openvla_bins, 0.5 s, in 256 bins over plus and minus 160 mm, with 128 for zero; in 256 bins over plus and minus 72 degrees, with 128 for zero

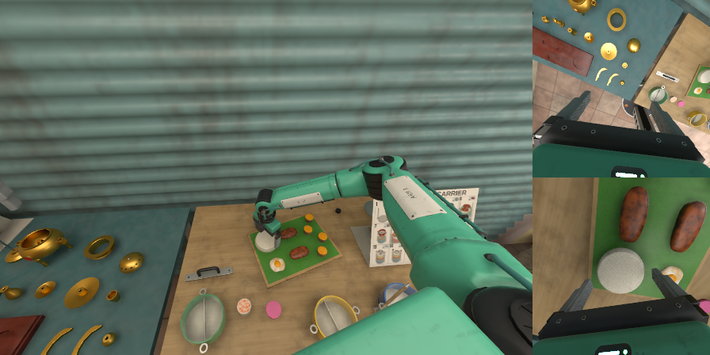R 2 244 835, 1 76 64, 68 47 -56, 110. L -547 62 367, 0 76 65, 94 -22 26, 110. Base. Head -20 40. Camera 787, 0 -76 -65

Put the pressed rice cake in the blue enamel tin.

128 131 131 129 127 128 255 128 128 128 128 128 128 255 128 128 128 128 128
